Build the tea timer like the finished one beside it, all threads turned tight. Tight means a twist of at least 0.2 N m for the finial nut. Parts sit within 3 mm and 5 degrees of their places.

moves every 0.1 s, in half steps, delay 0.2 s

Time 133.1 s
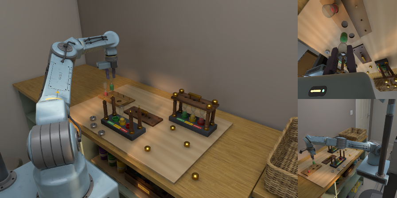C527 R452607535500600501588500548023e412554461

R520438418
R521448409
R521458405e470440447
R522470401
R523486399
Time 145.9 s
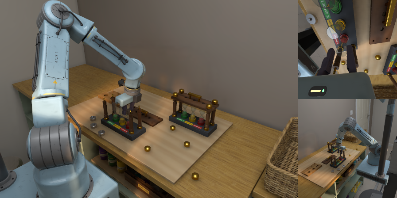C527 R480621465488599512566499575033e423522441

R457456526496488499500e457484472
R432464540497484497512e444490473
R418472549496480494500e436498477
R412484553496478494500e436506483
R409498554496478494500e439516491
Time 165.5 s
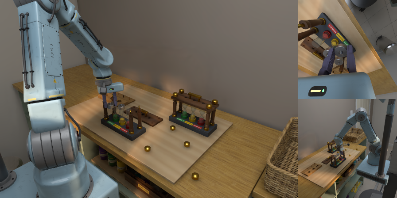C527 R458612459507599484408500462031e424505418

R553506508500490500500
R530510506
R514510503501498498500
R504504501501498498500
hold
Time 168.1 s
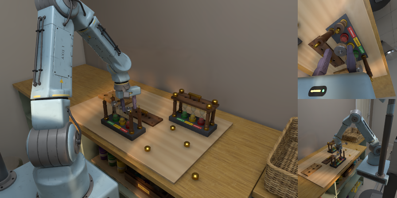C527 R475619460509599485412501452041e433508425

R522478548505488504500
R533502569507484505486e522524537
R537526579509480506500e532538556
R537544579508478507500e540546561
R537554579510480508500
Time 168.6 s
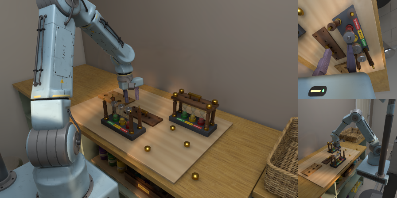C527 R480614471507599489417500444038e438511430

R533560574510482506500
R530560564509482506500
R524556553507484505500
R516544535505488504500
R508530518505492504500
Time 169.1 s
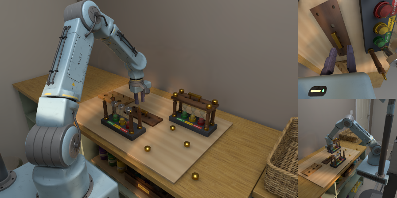C527 R489628489502600497428499430027e449523442

R503520508
R499510502502498501500
R500502500
hold
R500500500
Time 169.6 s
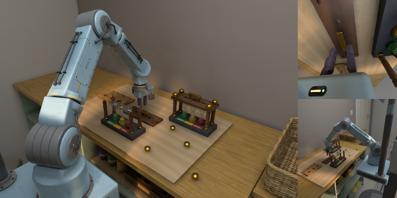C527 R491635494500600500433500425027e454529446

hold
R500506500
R503518499498500499500
R505530498
R504536500
R502532501
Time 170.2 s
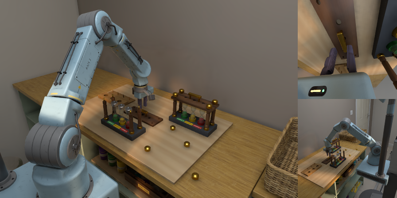C527 R491637494500600500433500426027e454530447

R501522503
R501514503
hold
R502500501
R502498501500500500473
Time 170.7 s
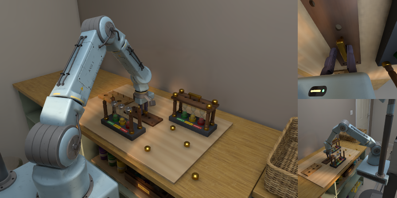C527 R492644494500600499433499426027e456534450

hold
hold
hold
R500498500
R501482498e489490496
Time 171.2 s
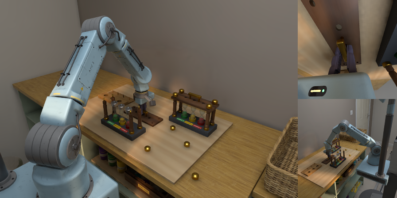C527 R492644494500600499433499426014e457534450

R499460493
R494436483
R492416471
R489402463501498498500
R486400460
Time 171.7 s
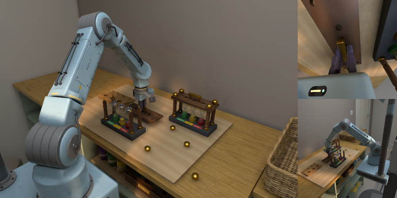C527 R491634492500600499433499426013e453525443

R486404460
R489412463e476450441
R490432470e480464453
R492454477e487476467
R495476485
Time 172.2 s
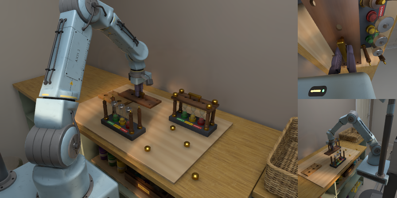C527 R488610482501600500434501425013e448512429

R499490493
hold
R500498500
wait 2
R481502488
R458504477
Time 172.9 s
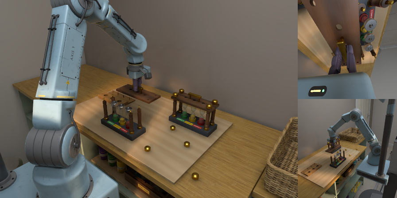C527 R487604479501600500434500425013e446508424

R439504465
R432508460
R439508465499500502500
R452508474
R474512485
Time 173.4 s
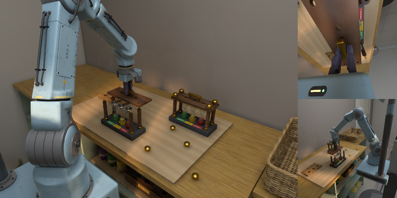C527 R473606471501600500434500425013e440503416

R491518494
R503520499
R504518500
R497508501
R497500503
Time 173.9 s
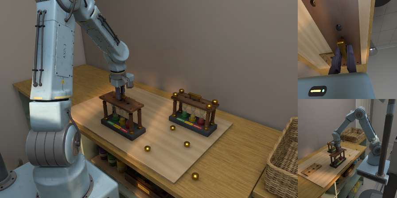C527 R469610468500600499434499425013e439503417

R498502499
R504502495
R503506497
R501510503
R499510502
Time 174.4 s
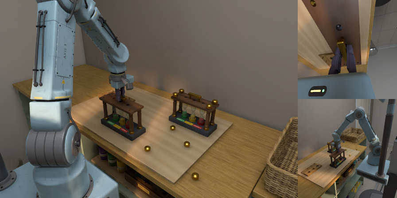C527 R469611468500600500434500425013e439504416

R499508502
R500504500
R500502500
hold
hold
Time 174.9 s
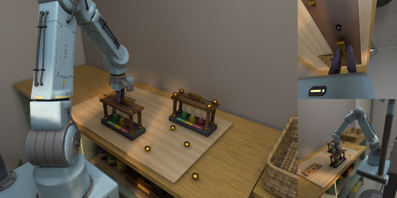C527 R468613468500600499434500425013e439504418

R500502500500500500510
hold
hold
hold
R499494497
R499482497
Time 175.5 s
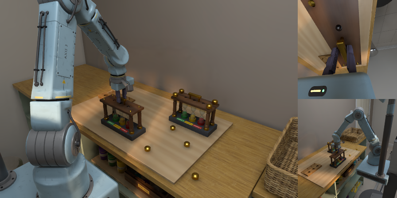C527 R468613468500600499434500425023e439504418

R499468497500502500500
R500458500500506500500e489488474
R519458501501518503500e495490481
R549466500503536503500
R579486501503550503515
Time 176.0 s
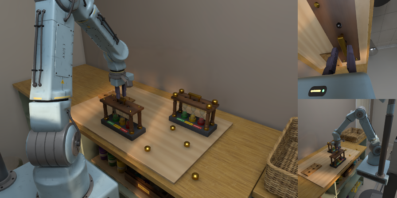C527 R469606468500600500431500427023e438502413

R590516501503554503500
R594538503504554501500
R594548503504554500500
R592554502506556500500
R588560501506556500500
